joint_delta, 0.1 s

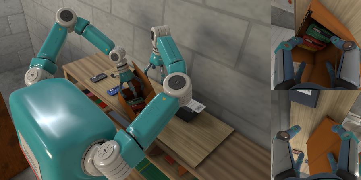R joints 116 27 -70 63 -76 99 88, 513 -5 243, 11 6 -99, -91 41 -7, 99, tips 0 -56 124, 57 0 123, 0 56 123, -57 0 123. L joints 129 57 -120 114 -53 33 123, 449 97 105, 14 -42 -89, 44 84 -33, 90, tips 0 54 123, 49 0 123, 0 -49 123, -48 0 124. Torso joints 329. Base. Camera -191 -643 853, 53 60 -60, 76 -65 3

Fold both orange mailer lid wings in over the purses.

R494485500446498507421501t500500500i500500500m500501500r500500501 L513472487489504486552506t500503500i501500500m500498500r496500500
